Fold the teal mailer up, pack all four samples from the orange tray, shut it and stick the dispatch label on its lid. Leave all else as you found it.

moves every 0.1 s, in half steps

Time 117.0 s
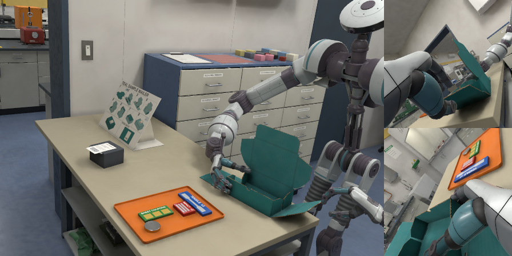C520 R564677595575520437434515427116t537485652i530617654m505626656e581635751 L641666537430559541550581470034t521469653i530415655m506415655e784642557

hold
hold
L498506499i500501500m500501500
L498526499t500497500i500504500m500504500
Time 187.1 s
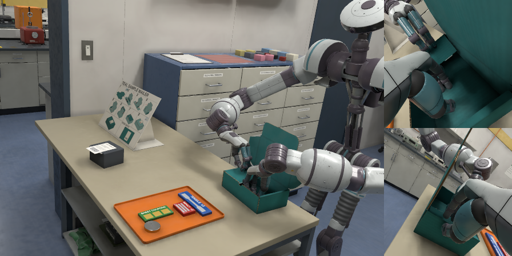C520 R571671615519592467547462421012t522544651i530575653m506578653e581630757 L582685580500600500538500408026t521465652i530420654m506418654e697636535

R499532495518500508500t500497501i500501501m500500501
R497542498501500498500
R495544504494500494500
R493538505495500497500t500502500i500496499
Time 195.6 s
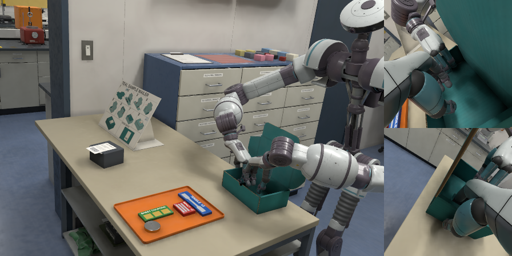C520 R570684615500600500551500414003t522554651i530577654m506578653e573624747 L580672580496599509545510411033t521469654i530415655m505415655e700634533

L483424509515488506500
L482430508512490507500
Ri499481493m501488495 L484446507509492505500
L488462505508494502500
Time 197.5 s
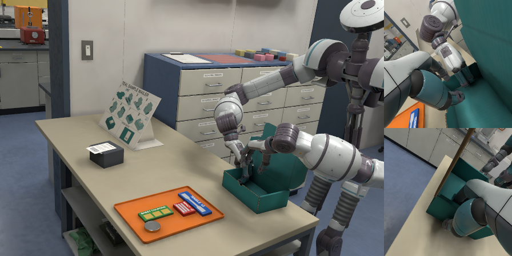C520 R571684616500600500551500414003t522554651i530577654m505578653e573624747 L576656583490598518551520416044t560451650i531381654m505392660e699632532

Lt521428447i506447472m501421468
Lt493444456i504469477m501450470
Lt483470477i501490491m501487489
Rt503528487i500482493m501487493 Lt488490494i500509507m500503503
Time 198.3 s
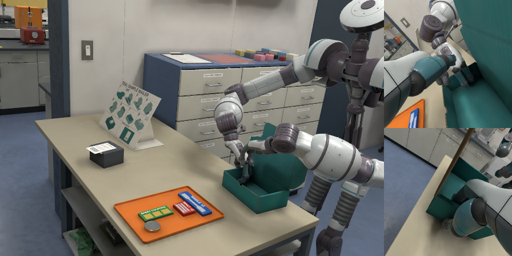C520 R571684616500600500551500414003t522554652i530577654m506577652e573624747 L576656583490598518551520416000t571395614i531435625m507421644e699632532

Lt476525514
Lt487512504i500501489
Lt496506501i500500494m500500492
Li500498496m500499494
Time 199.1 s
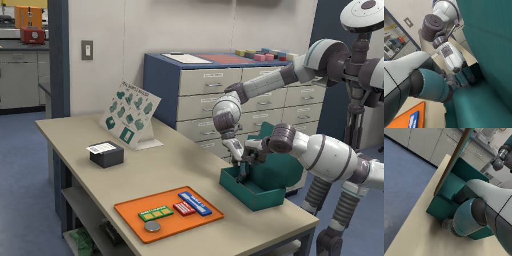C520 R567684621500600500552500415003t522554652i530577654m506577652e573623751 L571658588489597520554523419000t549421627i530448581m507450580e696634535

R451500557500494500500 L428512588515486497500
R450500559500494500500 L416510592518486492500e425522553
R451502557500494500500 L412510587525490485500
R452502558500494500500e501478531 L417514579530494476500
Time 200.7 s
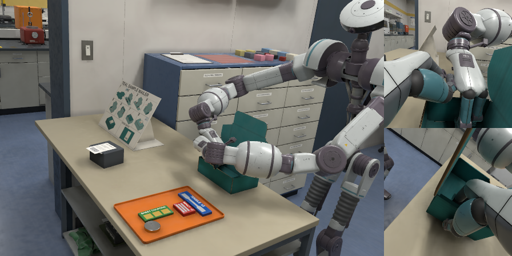C520 R543684648500600500561500420003t522554652i530577654m505577652e574615764 L533669641525569568573533440000t548421627i530448581m507450580e647640580

Li500500499
hold
Lt499499500
Rm501485492 Li500500499
hold
L500498500
hold
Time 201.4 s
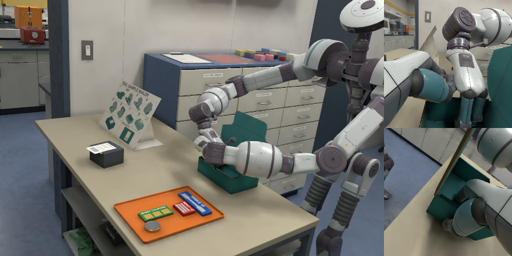C520 R543684648500600500561500420003t522554652i530577654m505577652e574615764 L533669641525569568573533440000t548422627i530447580m507450580e648640579

hold
L495510497
L491520495500502500500
L495524497e487490506
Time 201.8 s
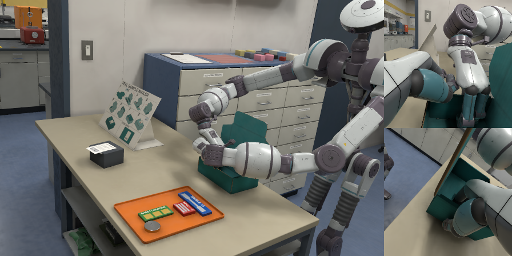C520 R543684648500600500560500420003t522554652i530577654m505577652e574615764 L532672640526569568572533439000t548422627i530447580m507450580e646640581

L498522499e494496503
L500520500e498500503
Rt502526488m501485491 L503522502e499506506
L503524502e500506507
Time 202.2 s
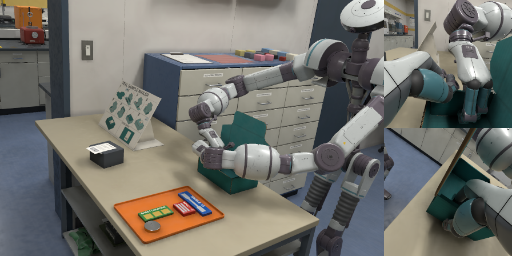C520 R543684648500600500560500420003t522554652i530577654m505577652e574615764 L532674640525569568572534439000t548422627i530447580m507450579e646639581

L505532503e502508508
L507540504e502510508
L509546505e502514508
hold
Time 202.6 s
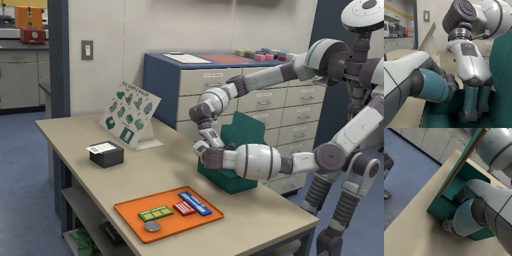C520 R543684648500600500560500420003t522554652i530578654m505577651e574615764 L532675641523571567571535439000t548422627i530447580m507448577e646639581

hold
L507542504
hold
L507540504m500502504
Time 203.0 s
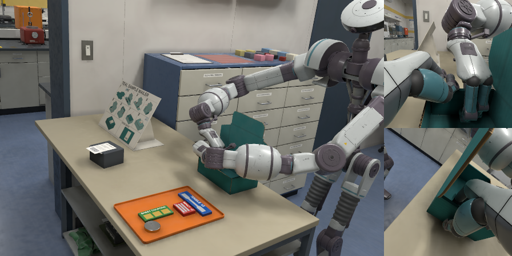C520 R543684648500600500560500420003t522554652i530578654m505577651e574615764 L532675640522572566570536438000t548422627i530447580m507448577e646640581

L506530506
L504516505m501503504
L502504504m501503504
L502492504m500503504
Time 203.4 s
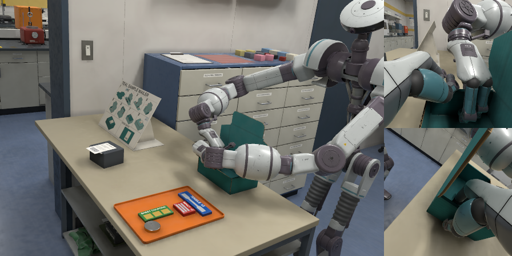C520 R543684648501600500560500420003t522554651i530578654m505577651e574615764 L532675640524571567571534439000t548422627i530447580m508451580e646640580

L500480500m500502503
L499470495
L507468476m500499498
L521476457m500498498
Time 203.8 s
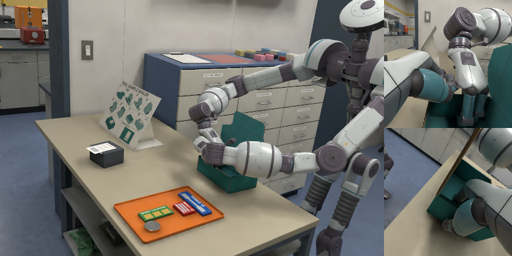C520 R542684648500600500560500420003t522554652i530578654m505577651e574615764 L533669639525569567572533439000t548422627i530447580m508452582e647639578

L538480434
Rt501525488m502485492 L554482420e551508440
L566488416e563512435
L575494419e569514438
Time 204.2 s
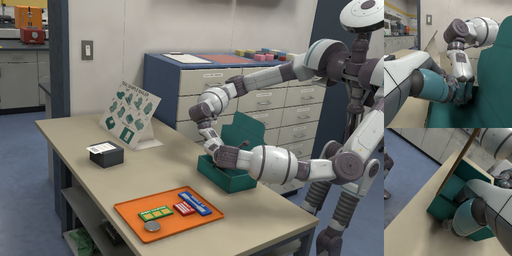C520 R543684648500600500560500420003t522554651i530578654m506577651e574615764 L545665621525569568572533439000t548422627i530447580m508450581e658641566

L582502427493500491500
L585504434486500485500
L584510440481498482500
L578514446477498480500
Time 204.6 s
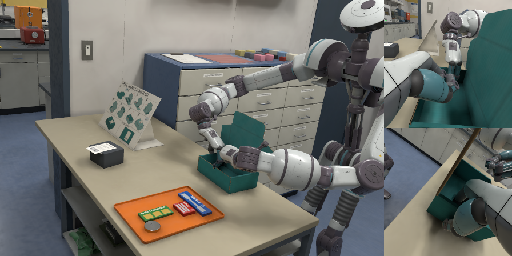C520 R543684648500600500560500420003t522554651i530578654m507577651e574615764 L563666607531574560576519438000t548422627i530447580m508450581e674642552

L564516458482498483500
L547518472490500489500
L531526486
L519530495
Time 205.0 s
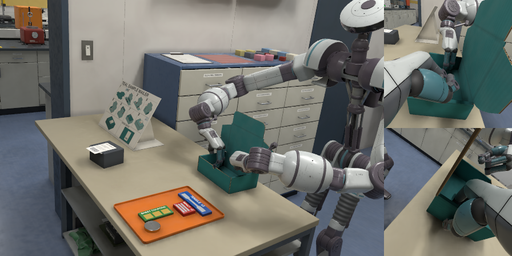C520 R543684648500600500560500420003t522554651i530578654m507577651e574615764 L573670601535576555577510437000t548422627i530447580m508450581e683641546

L510530499
L504528500
L502526501
L502524501
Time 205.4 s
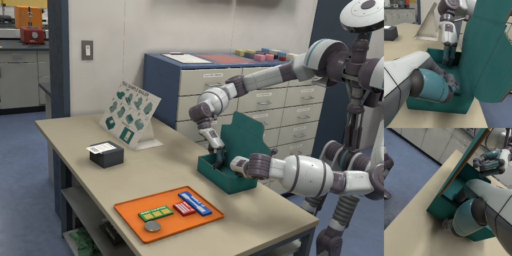C520 R543684648500600500560500420003t522554651i530578654m507577651e574615764 L574675601535576555577510437000t548422627i530447580m508450580e685643547

L500522500e501500498
L501530498499500497500m499500500
L502532497
Rt500524489 L502530497m499500503
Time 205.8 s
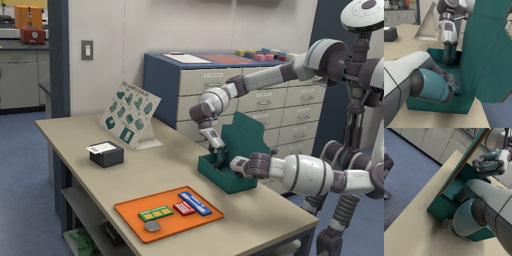C520 R543684648500600500560500420003t522554651i530578654m507577651e574615764 L574675602534578553576510436000t548422627i530447580m508450577e684642547

L502516497
L503502495m500500505
L502486497
L502472497505498496500m500501503
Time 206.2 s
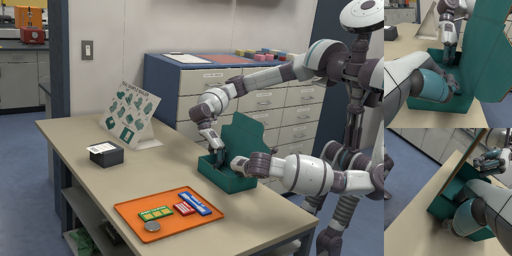C520 R543684648501600500560500420003t522554651i530578654m507577651e574615764 L574674601535577554577509437000t548422627i530447580m507450581e685642546

L498456492499496502500
L498450480491494507500m500500499
L501444459480486518500
L502442437469478528500
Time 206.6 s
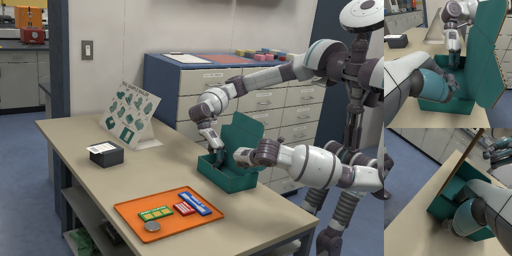C520 R542684648500600500560500420003t522554651i530578654m507577651e574615764 L573663594523585547581510442000t548422627i530447580m507450581e688638541

L506442427465476533500m500500499
L509450429465476533500
L512464444471480529500
L510474464479486520500
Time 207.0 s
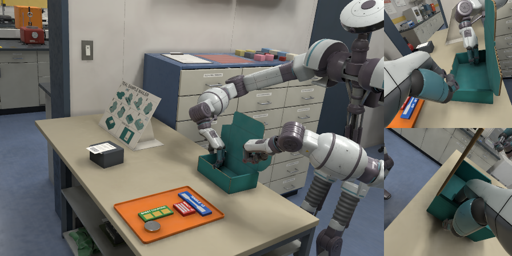C520 R543684648500600500560500420003t522554651i530578654m507577651e574615764 L574653580497596527587516452000t548422627i530447580m507450580e703632531

L506488482489492510500
hold
hold
hold
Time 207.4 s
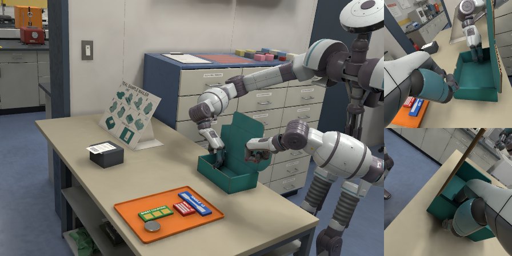C520 R543684648500600500560500420003t522554651i530578654m507577651e574615764 L574652578494597524587517454000t548422627i530447580m507450580e707631529

L500500500i500501500
Lt498505506i500507514m500501505
Lt495528521i500500547m500499529
Lt487561528i504464572m500468564
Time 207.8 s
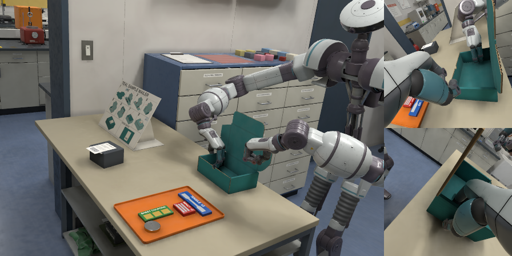C520 R543684648500600500560500420003t522554651i530578654m507577651e574615764 L574652578494597524587517454000t547440643i527454611m507452599e707631529

Lt478574518i508422560m501428566
Lt485557505i507432527m502431541
Lt485535496i499460500m502456510
Lt492516496i498485496m501478500
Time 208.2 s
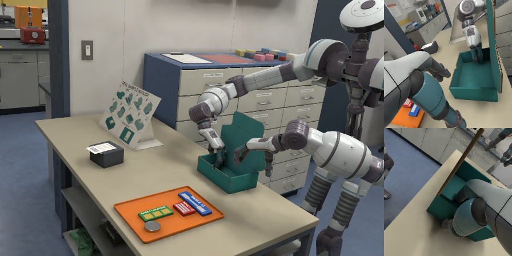C520 R543684648500600500560500420003t522554651i530578654m507577651e574615764 L574652578494597524587517454109t525508654i535380657m509379655e706631529

Lm500488499
hold
hold
R497500510500504500500 L511496481498494499500t499498501i500504501m500503500
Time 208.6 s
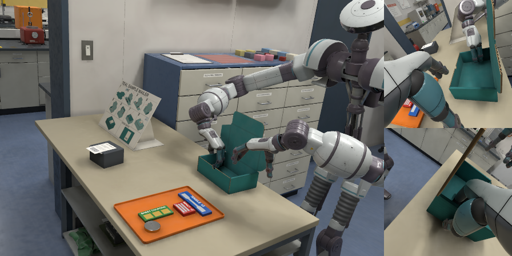C520 R543684648500600500560500420003t522554651i530578654m507577651e574615764 L574652578494597524587517454119t522513652i534371654m509370654e706631529

R493500519500508500500 L526490460495488497500t499494501i500508501m500507500
R489500526500510500500 L540482440495480497500t500491501i500510500m500510500
R491500527500510500500t500523490i499481493 L550478427493474496500t500489501i500510500m500511500
R489500531500510500500 L556476417492470493500t500489500i500510499m500511500
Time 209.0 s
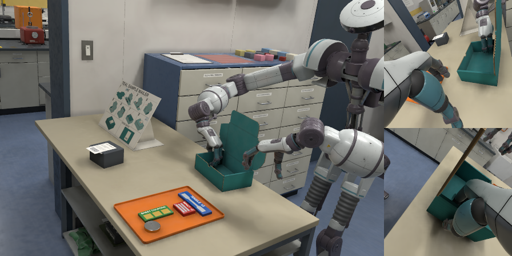C520 R540684654500600500554500416003t522554652i529578654m507577651e576614769 L584648564493598518594512469100t521503653i534384655m509382654e717626525

R485500533500512500500 L558474413492470493500t500493500i500510500m500511500e575452467
R483502537498514499500 L559474412492470493500i500510500m500510500
R484500539497514501500e512480535 L559474412491468492500t500499498i500510500m500510500
R484500539499514502500 L559474412490468494500t500495500i500511500m500511500
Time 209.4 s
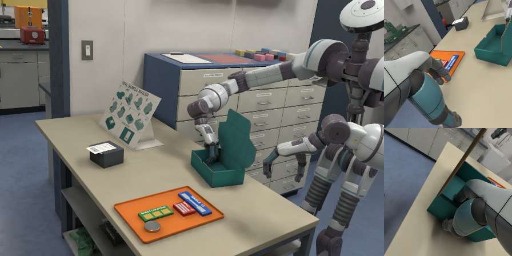C520 R537684662500600500545500411003t522554652i529578654m507576651e578611776 L597642544495599511599506491080t521497653i534397655m509395654e733616519

R484500539500514500500 L559474412490468494500t500492500i500511500m500511500
R485502538500514500500 L558476409492468493500t500490500i500510500m500511500
R484500535500514500500 L557474411492470493500t500489500i500505500m500505500
R486500529500510500500 L553476417492472493500t500489500i500504500m500505500
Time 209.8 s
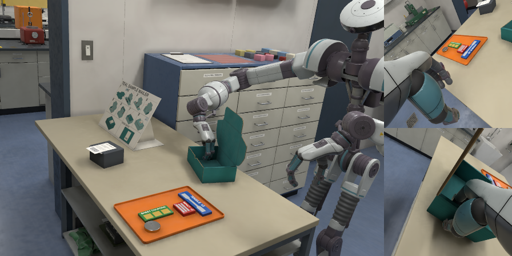C520 R533684669500600500536500407003t522554652i529578654m507576651e581607782 L610637525497600504599502514058t521485653i534408655m509406654e748605516

R488500525500508500500 L548478426492474493500t500489500i500502500
R490500522500508500500 L536482442494480494500t500498500i500503500
R493500517500508500500 L526488460495486497500t501487498i499508499m500508498
R496500511 L513496478t500499500i500499500m500501500
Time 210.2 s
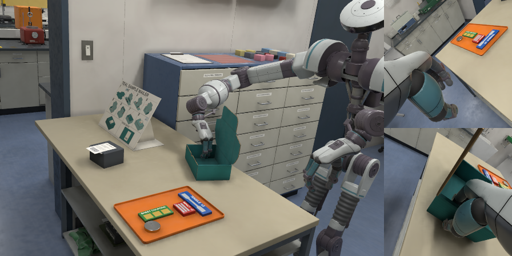C520 R531684673500600500531500405003t522554652i529578654m507576651e583605785 L617634514500600501596500528040t522474653i533414654m509413653e755598515

L504498493498498499500t500499500i500499500
Lt499502501i500496501m500496501
Li500498500
Lt500499500
hold
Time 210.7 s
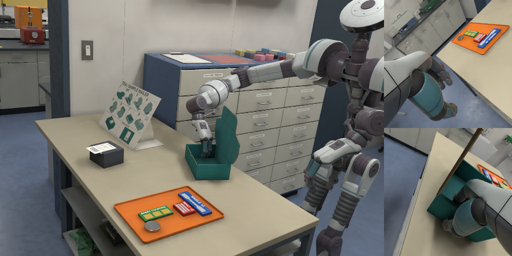C520 R531684674500600500531500405003t522554652i529578654m507576651e583605786 L617634513500600500596500528045t521475653i534409654m509409654e756597515

hold
R501498498
hold
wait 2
R499498502t500512495i500490497m500493496
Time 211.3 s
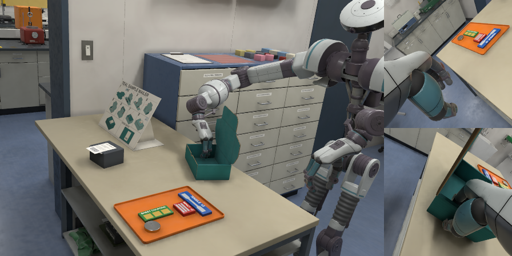C520 R531684673500600500531500405003t522554652i529578654m507576651e583605786 L617634513500600500596500528045t521475653i534409654m509409654e756597515

R499496502t500501500i500499500m500499500
R499494502t500499500i500501500m500501500
R499494502
R499488502498502499500t500500499i500501499m500501499
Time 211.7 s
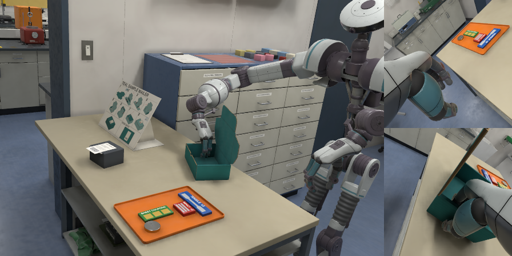C520 R531683674500600500531500405007t522551652i529580655m507578651e583605786 L617634513500600500596500528045t521475653i534409654m509409654e756597515

R497480498497506501500t500499500i500501500
R493466491494512499500t500495500i500505500m500505500
R491454488488518497500t499484501i500508500m500512502
R483444493486520496500t499476500i500511500m500517503
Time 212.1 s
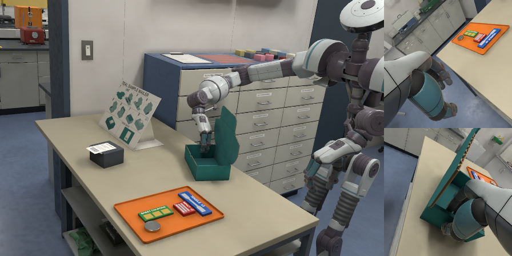C520 R529675672501600494521494402025t522542653i529586654m506587652e584602789 L617634513500600500596500528045t521475653i534409654m509409654e756597515

R477436500488518497500t499479501i501511501m500515503e507470523
R469426501489520498500t500486500i501509500m499510501e504464521
R462416501491526499500i500504500
R461414507495538497500t500497500m500501500
